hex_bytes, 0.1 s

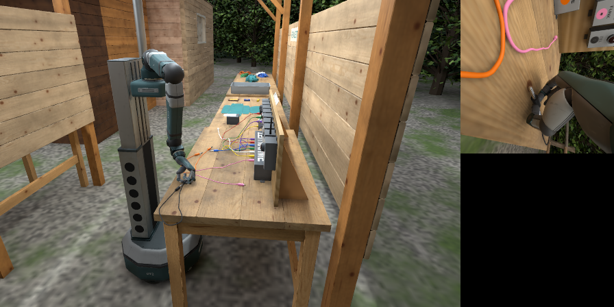R -227 669 1164, -22 76 -61, 94 0 -35, 3, tips 18 34 105, 18 60 107, 7 44 69. Base. Camera 1509, 0 39 92, 100 -1 0

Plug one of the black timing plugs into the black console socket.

800800800800800800FFF8008008008008008008008007F2800800800
